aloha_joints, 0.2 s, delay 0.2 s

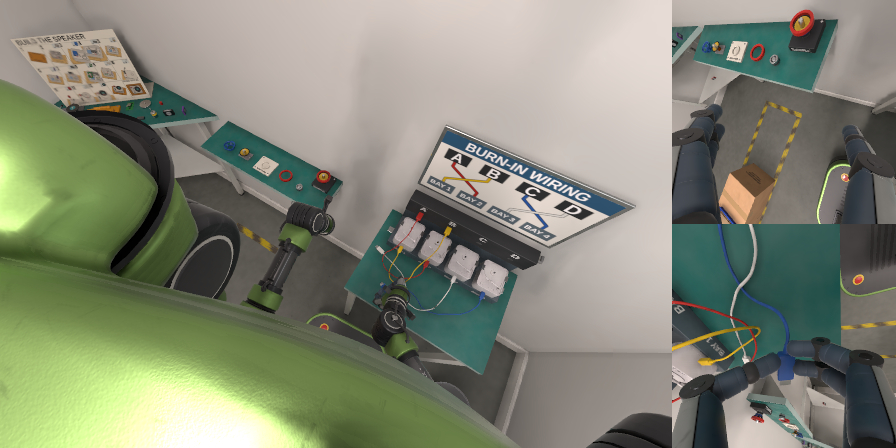R joints -53 -24 94 -64 -50 -68, 335 -40 62, 34 23 -91, -91 31 -26, 8, tips 0 -12 127, 12 11 130, -12 15 130. L joints 4 -22 117 11 -71 81, 416 291 181, 38 51 -77, 19 -86 -48, 126, tips 0 75 145, 12 -74 147, -12 -74 147. Torso joints 814. Base. Camera 85 28 998, 38 20 -90, 46 -89 0
[0.066, -0.385, 2.046, 0.196, -1.248, 1.415, 1.00, 0.000, 0.075, 0.145, 0.012, -0.074, 0.147, -0.012, -0.074, 0.147, -0.926, -0.422, 1.646, -1.125, -0.873, -1.192, 0.06, 0.000, -0.012, 0.127, 0.012, 0.011, 0.130, -0.012, 0.015, 0.130, 0.814, 0.000, 0.000, 0.000]

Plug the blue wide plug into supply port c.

[0.066, -0.385, 2.046, 0.196, -1.247, 1.415, 1.00, 0.000, 0.075, 0.145, 0.012, -0.074, 0.147, -0.012, -0.074, 0.147, -0.821, -0.613, 1.808, -1.294, -0.941, -0.818, 0.00, 0.000, 0.002, 0.118, 0.012, 0.001, 0.124, -0.012, 0.002, 0.124, 0.814, 0.000, 0.000, 0.000]
